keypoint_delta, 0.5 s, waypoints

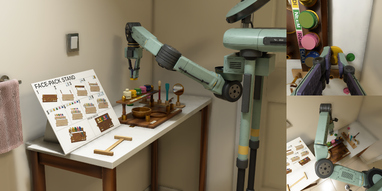R -52 321 1946, 0 100 0, -88 0 47, 13. Base. Camera 1324, 0 22 98, 100 0 0

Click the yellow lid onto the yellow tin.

R495494378497499502506500497 B500500500
